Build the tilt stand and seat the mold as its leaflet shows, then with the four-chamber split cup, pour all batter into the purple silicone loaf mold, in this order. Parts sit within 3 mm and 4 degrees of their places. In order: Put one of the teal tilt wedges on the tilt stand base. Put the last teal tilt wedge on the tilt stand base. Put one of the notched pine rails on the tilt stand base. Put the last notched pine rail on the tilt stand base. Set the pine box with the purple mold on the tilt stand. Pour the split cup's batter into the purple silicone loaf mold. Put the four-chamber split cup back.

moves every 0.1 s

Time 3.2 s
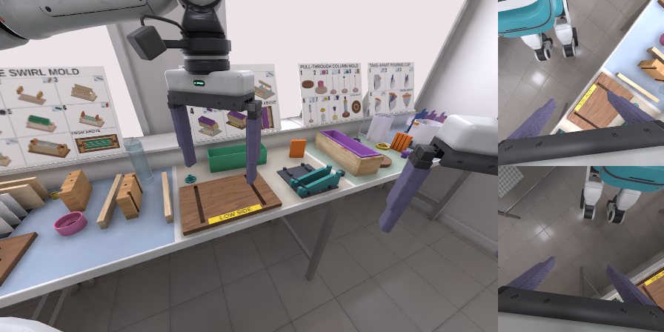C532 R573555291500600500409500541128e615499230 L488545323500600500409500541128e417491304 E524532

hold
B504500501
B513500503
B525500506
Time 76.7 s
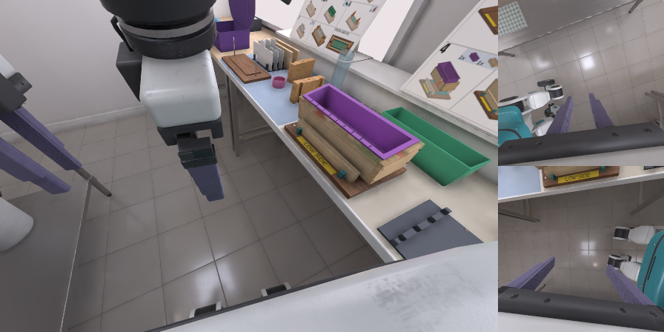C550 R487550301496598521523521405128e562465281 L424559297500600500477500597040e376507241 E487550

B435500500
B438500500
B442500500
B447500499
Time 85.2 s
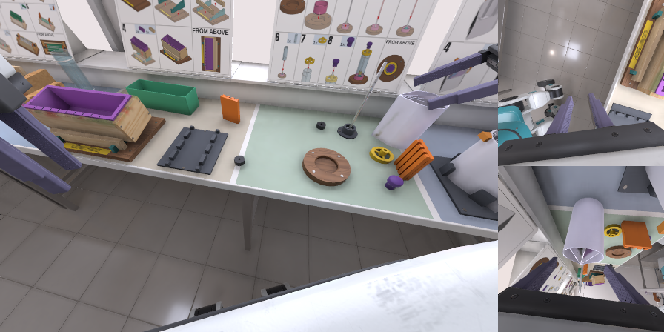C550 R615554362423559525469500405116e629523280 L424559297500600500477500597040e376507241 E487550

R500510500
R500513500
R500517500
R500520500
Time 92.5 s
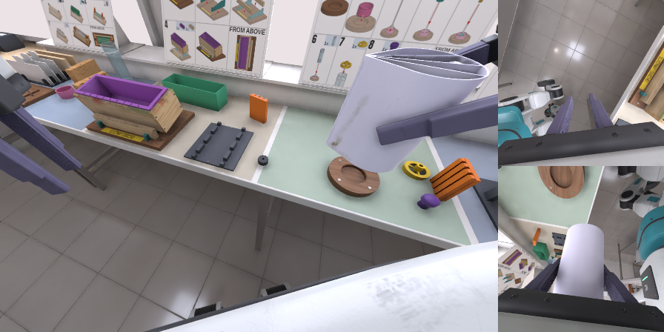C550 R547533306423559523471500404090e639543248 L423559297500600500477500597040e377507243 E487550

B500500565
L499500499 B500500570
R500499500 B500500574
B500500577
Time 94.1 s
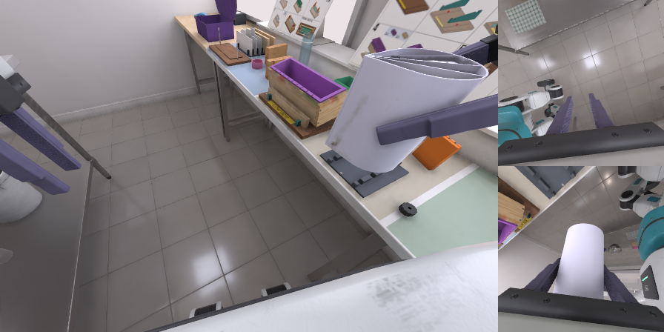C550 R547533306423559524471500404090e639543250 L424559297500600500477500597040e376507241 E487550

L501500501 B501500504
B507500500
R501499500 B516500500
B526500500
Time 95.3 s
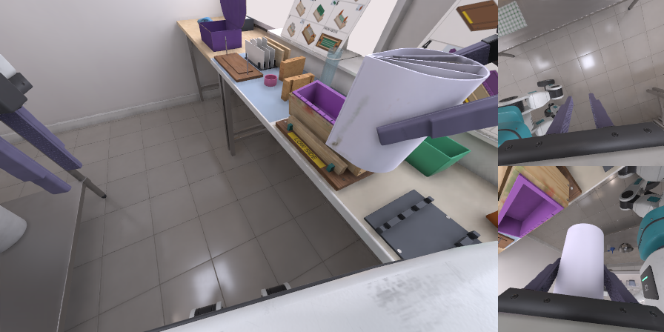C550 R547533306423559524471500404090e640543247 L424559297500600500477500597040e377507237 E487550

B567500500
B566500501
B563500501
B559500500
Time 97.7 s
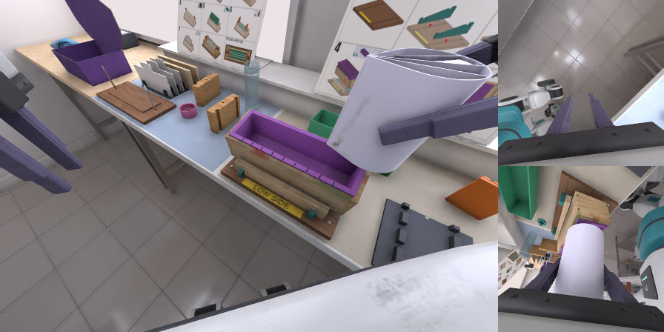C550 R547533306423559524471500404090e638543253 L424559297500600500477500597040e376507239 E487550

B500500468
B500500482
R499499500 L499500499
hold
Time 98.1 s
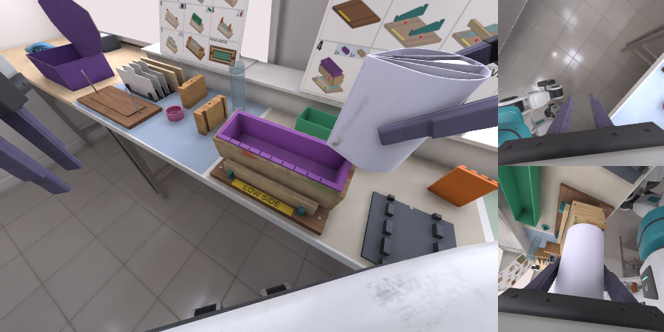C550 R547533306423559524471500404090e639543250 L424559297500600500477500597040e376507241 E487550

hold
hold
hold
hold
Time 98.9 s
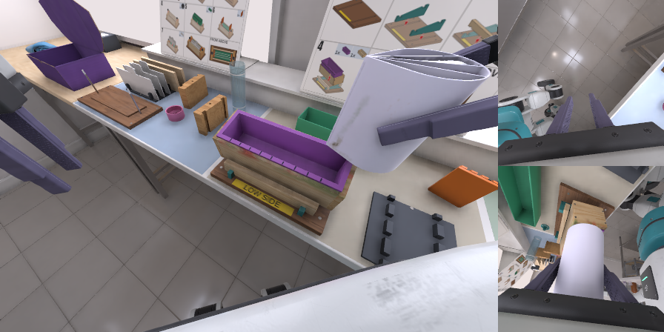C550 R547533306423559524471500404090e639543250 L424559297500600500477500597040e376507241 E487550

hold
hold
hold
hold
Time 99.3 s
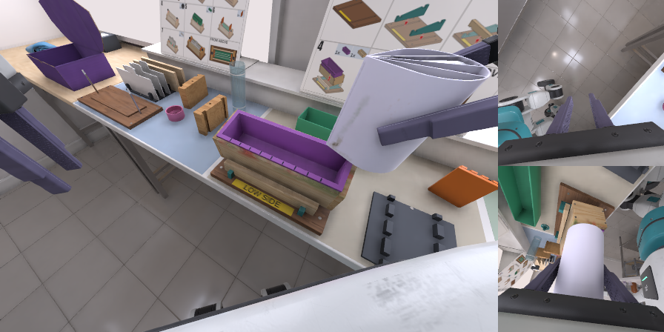C550 R547533306423559524471500404090e639543250 L424559297500600500477500597040e376507241 E487550

hold
hold
hold
hold
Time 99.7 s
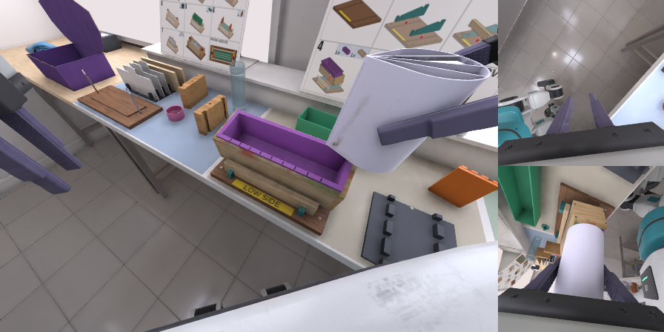C550 R547533306423559524471500404090e639543250 L424559297500600500477500597040e376507241 E487550

hold
hold
hold
hold
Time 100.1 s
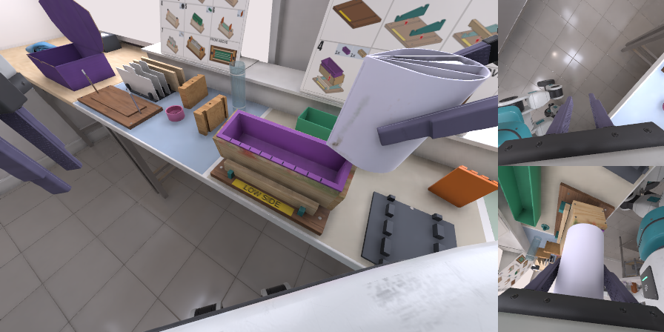C550 R547533306423559524471500404090e639543250 L424559297500600500477500597040e376507241 E487550

hold
hold
hold
hold
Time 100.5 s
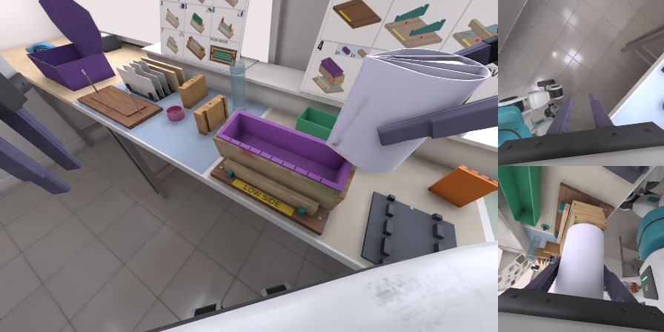C550 R547533306423559524471500404090e639543250 L424559297500600500477500597040e376507241 E487550

hold
hold
hold
hold
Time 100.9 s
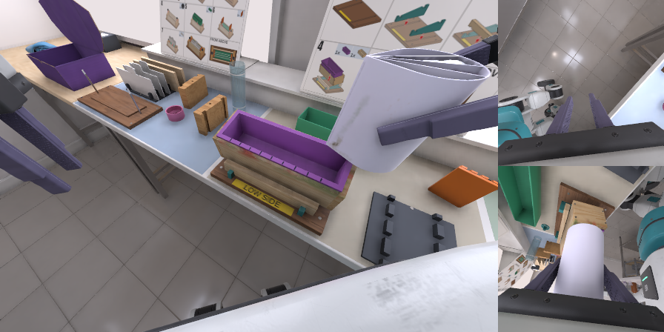C550 R547533306423559524471500404090e639543250 L424559297500600500477500597040e376507241 E487550

hold
hold
hold
hold
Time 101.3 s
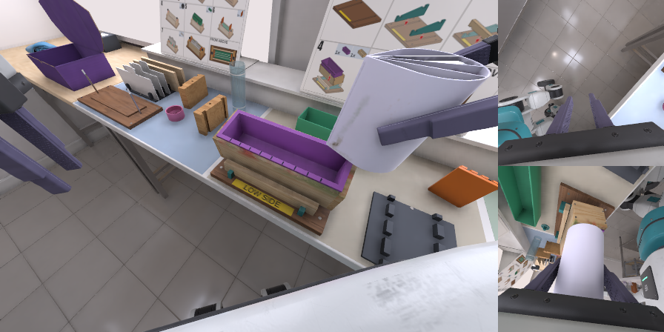C550 R547533306423559524471500404090e639543250 L424559297500600500477500597040e376507241 E487550

hold
hold
hold
hold
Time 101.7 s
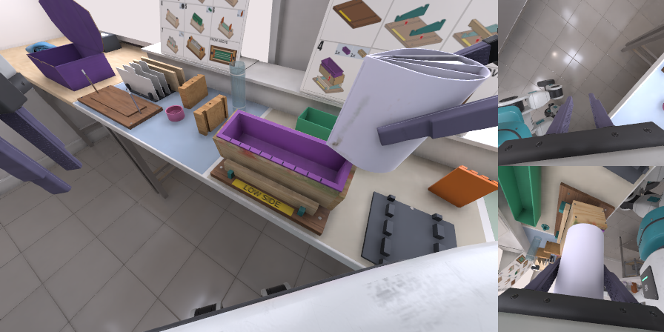C550 R547533306423559524471500404090e639543250 L424559297500600500477500597040e376507241 E487550

hold
hold
hold
hold
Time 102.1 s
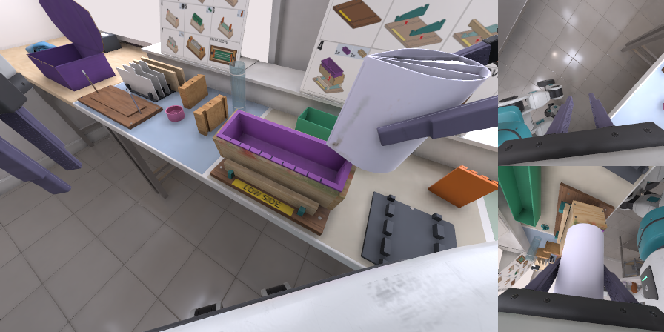C550 R547533306423559524471500404090e639543250 L424559297500600500477500597040e376507241 E487550

hold
hold
hold
hold
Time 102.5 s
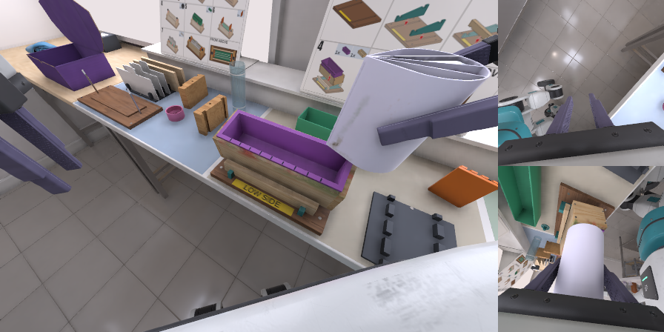C550 R547533306423559524471500404090e639543250 L424559297500600500477500597040e376507241 E487550

hold
hold
hold
hold
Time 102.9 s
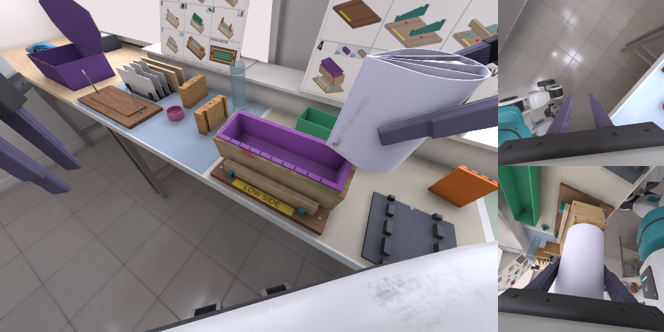C550 R547533306423559524471500404090e639543250 L424559297500600500477500597040e376507241 E487550

hold
hold
hold
hold
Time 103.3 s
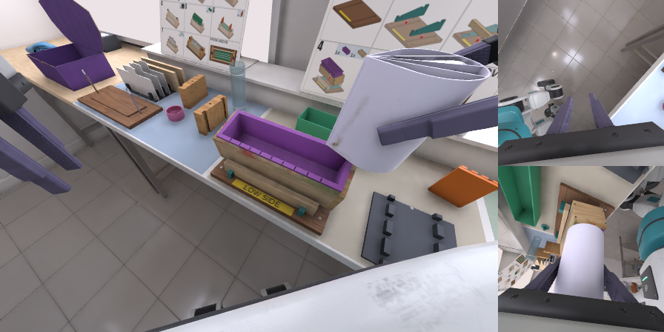C550 R547533306423559524471500404090e639543250 L424559297500600500477500597040e376507241 E487550

hold
hold
hold
hold
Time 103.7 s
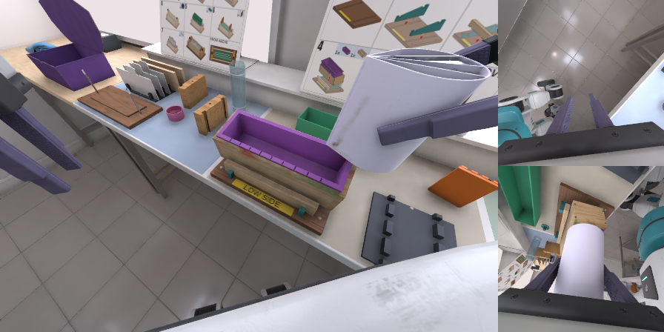C550 R547533306423559524471500404090e639543250 L424559297500600500477500597040e376507241 E487550

hold
hold
hold
hold
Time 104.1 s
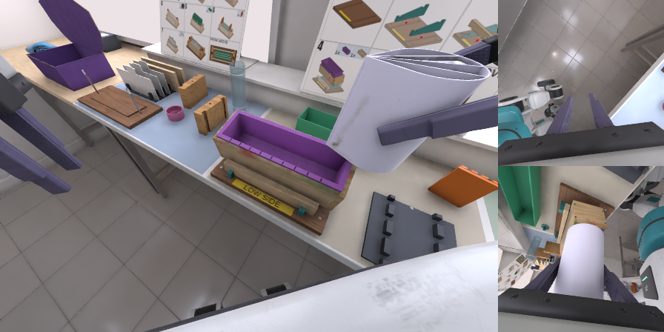C550 R547533306423559524471500404090e639543250 L424559297500600500477500597040e376507241 E487550

hold
hold
hold
hold
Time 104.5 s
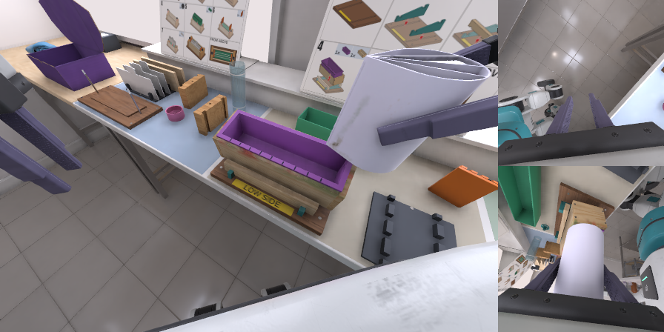C550 R547533306423559524471500404090e639543250 L424559297500600500477500597040e376507241 E487550

hold
hold
hold
hold
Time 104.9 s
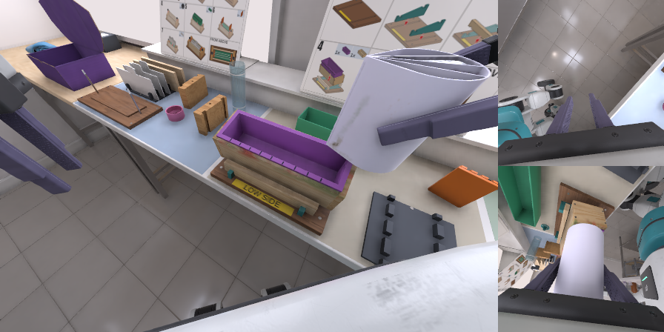C550 R547533306423559524471500404090e639543250 L424559297500600500477500597040e376507241 E487550

hold
hold
hold
hold
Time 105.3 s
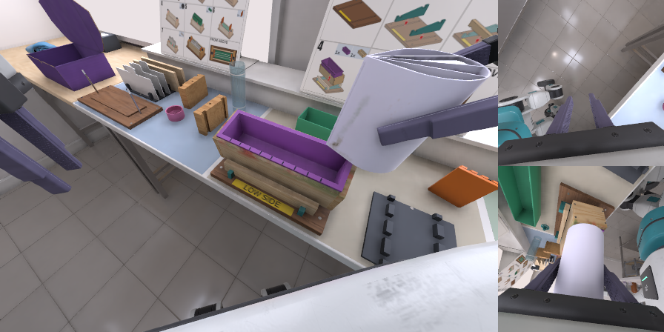C550 R547533306423559524471500404090e639543250 L424559297500600500477500597040e376507241 E487550

hold
hold
hold
hold
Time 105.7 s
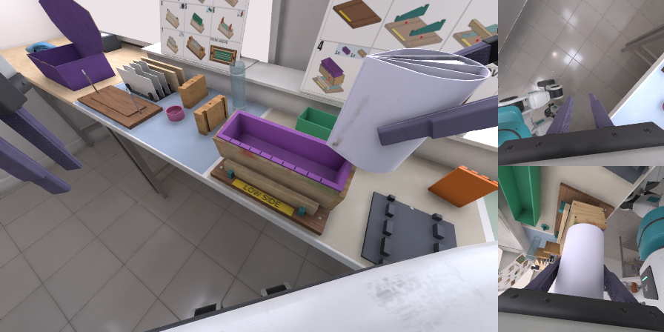C550 R547533306423559524471500404090e639543250 L424559297500600500477500597040e376507241 E487550

hold
hold
hold
hold
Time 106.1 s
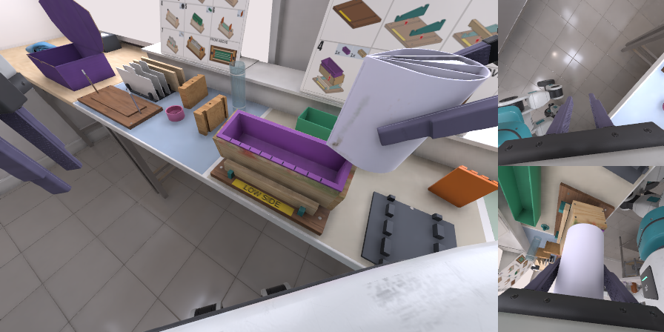C550 R547533306423559524471500404090e639543250 L424559297500600500477500597040e376507241 E487550

hold
hold
hold
hold
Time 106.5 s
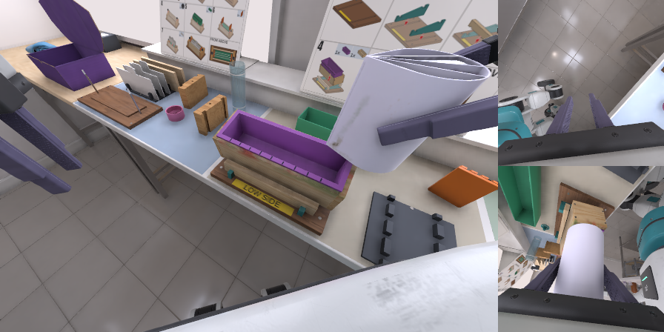C550 R547533306423559524471500404090e639543250 L424559297500600500477500597040e376507241 E487550

hold
hold
hold
hold
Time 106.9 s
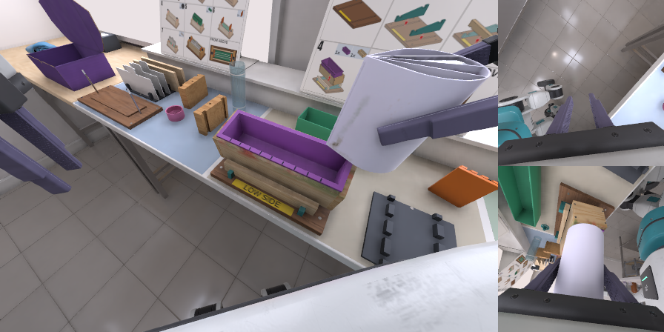C550 R547533306423559524471500404090e639543250 L424559297500600500477500597040e376507241 E487550

hold
hold
hold
hold
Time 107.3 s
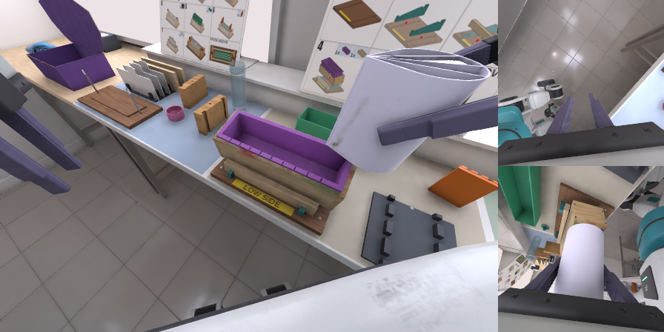C550 R547533306423559524471500404090e639543250 L424559297500600500477500597040e376507241 E487550

hold
hold
hold
hold
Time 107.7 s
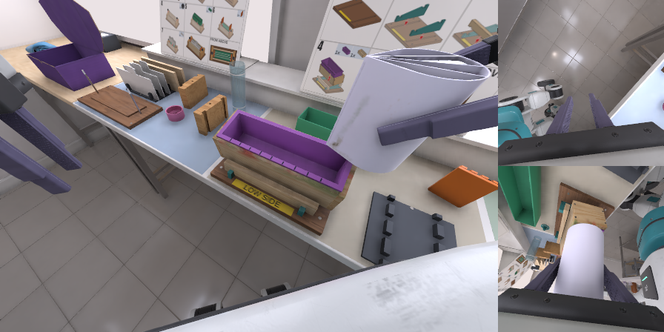C550 R547533306423559524471500404090e639543250 L424559297500600500477500597040e376507241 E487550

hold
hold
hold
hold
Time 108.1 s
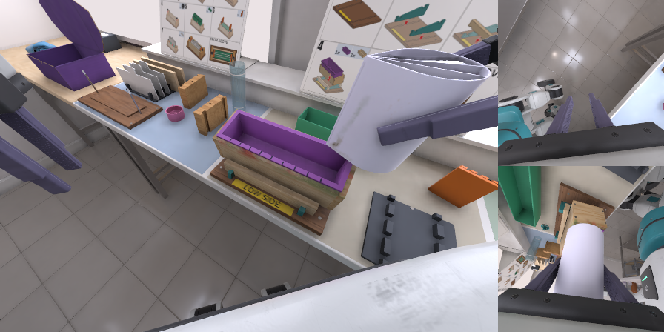C550 R547533306423559524471500404090e639543250 L424559297500600500477500597040e376507241 E487550

hold
hold
hold
hold
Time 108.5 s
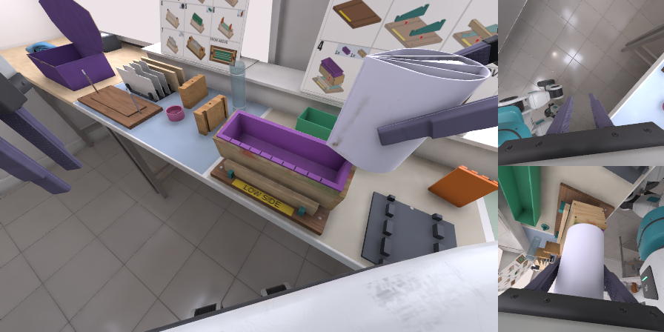C550 R547533306423559524471500404090e639543250 L424559297500600500477500597040e376507241 E487550

hold
hold
hold
hold
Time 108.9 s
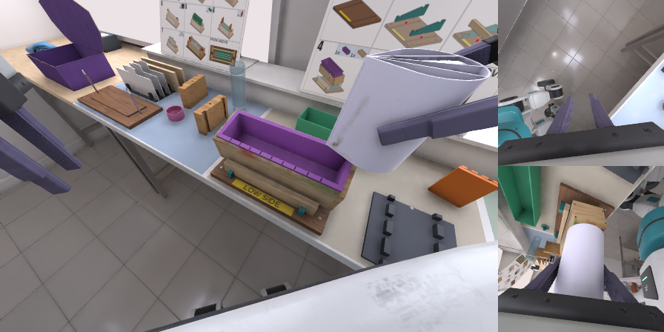C550 R547533306423559524471500404090e639543250 L424559297500600500477500597040e376507241 E487550

hold
hold
hold
hold
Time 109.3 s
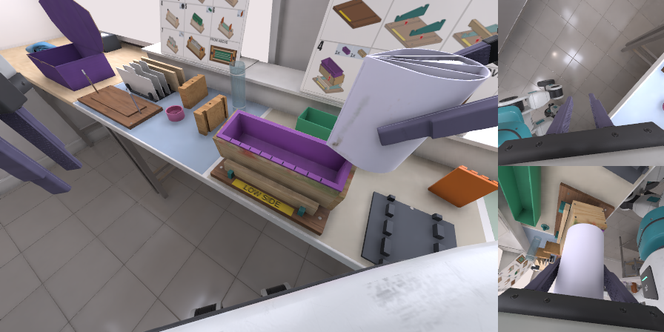C550 R547533306423559524471500404090e639543250 L424559297500600500477500597040e376507241 E487550

hold
hold
hold
hold
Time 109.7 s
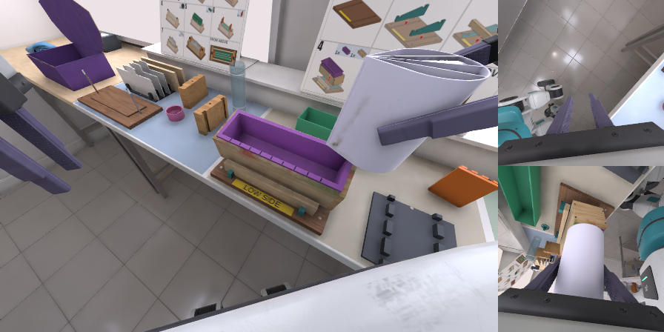C550 R547533306423559524471500404090e639543250 L424559297500600500477500597040e376507241 E487550

hold
hold
hold
hold
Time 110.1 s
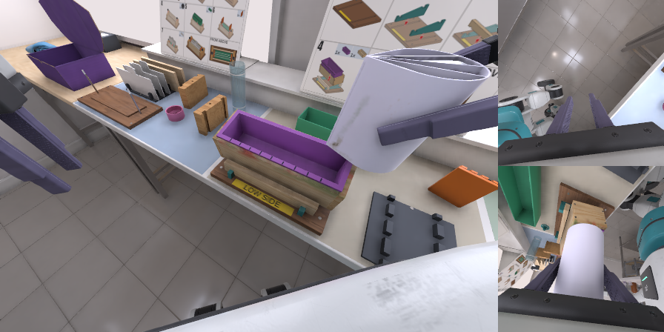C550 R547533306423559524471500404090e639543250 L424559297500600500477500597040e376507241 E487550

hold
hold
hold
hold
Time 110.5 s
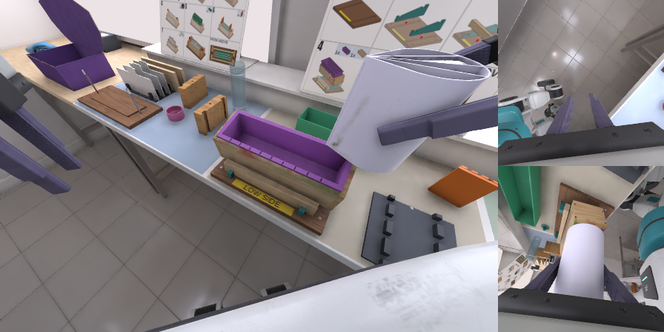C550 R547533306423559524471500404090e639543250 L424559297500600500477500597040e376507241 E487550

hold
hold
hold
hold
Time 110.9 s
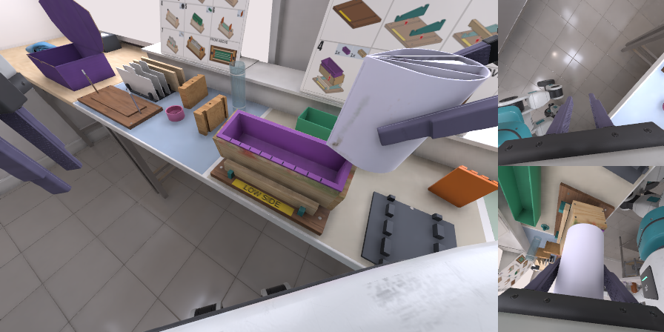C550 R547533306423559524471500404090e639543250 L424559297500600500477500597040e376507241 E487550

hold
hold
hold
hold
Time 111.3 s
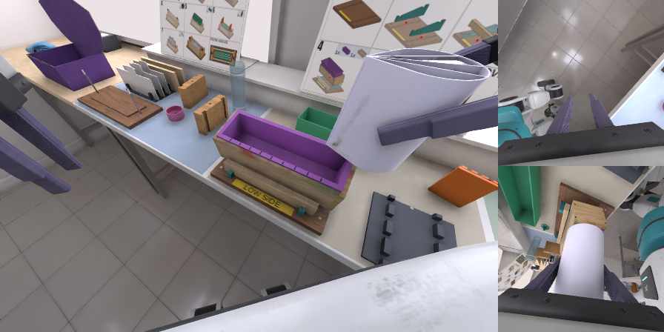C550 R547533306423559524471500404090e639543250 L424559297500600500477500597040e376507241 E487550

hold
hold
hold
hold
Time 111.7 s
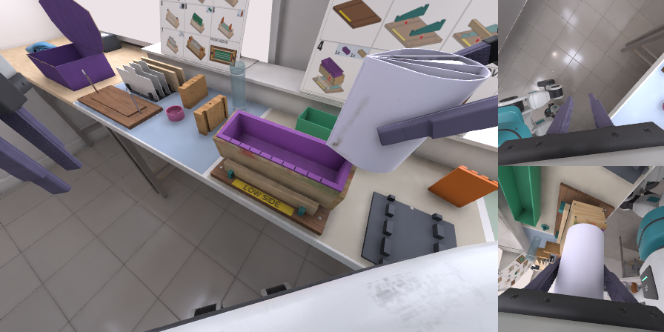C550 R547533306423559524471500404090e639543250 L424559297500600500477500597040e376507241 E487550

hold
hold
hold
hold
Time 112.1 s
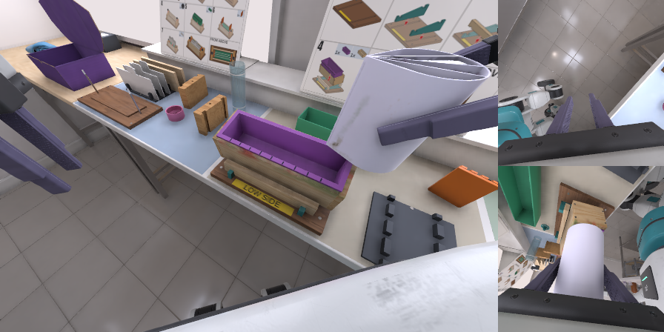C550 R547533306423559524471500404090e639543250 L424559297500600500477500597040e376507241 E487550

R501500501500499499500
R501501502500497498500
R501501503500496498500
R502502503499496497500
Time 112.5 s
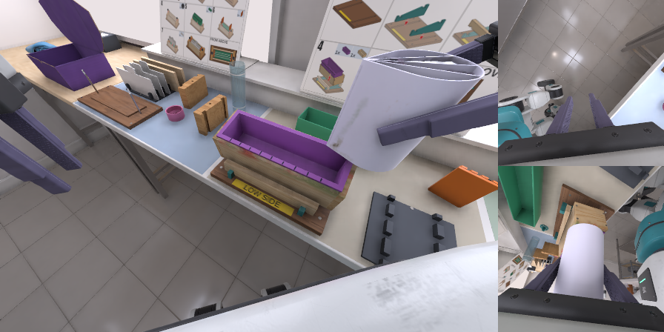C550 R548534307423561520475500403090e639542252 L424559297500600500477500597040e376507241 E487550

R503503503499495497500
R502503503500495497500
R502500502500498496500
R502499500499500496500
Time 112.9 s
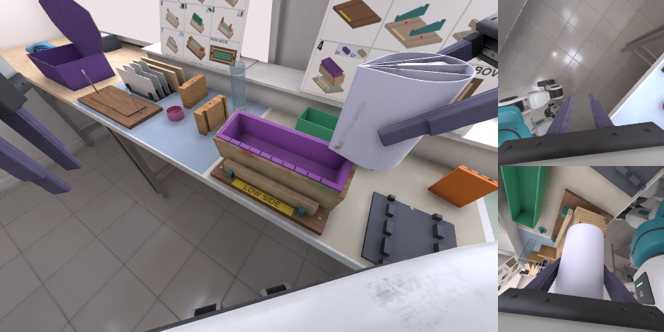C550 R549535308426566515480500402090e639538255 L424559297500600500477500597040e376507241 E487550

R503498499499500496500
R503498500500500496500
R503498499500500495500
R503499499499500495500
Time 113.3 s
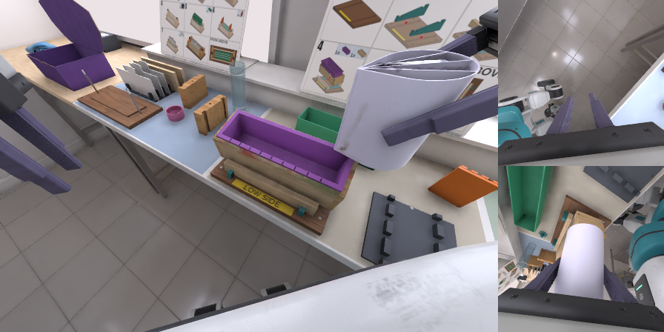C550 R550535308431571514480500402090e638535257 L424559297500600500477500597040e376507241 E487550

R503499499499500495500
R502498499499500495500
R502498500499500495500
R502498500500500496500
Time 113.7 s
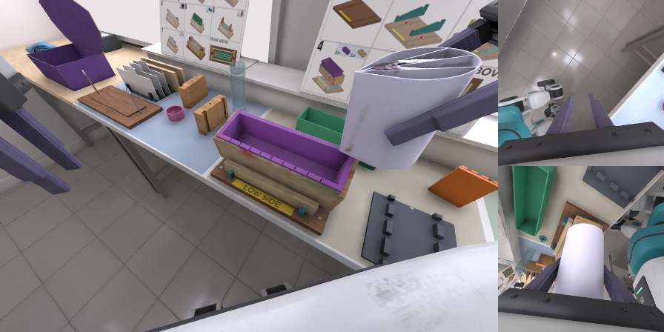C550 R551535308436576513480500402090e638531260 L424559297500600500477500597040e376507241 E487550

R502498499500500496500
R502498499499500496500
R502498499499500496500
R502498499500500497500
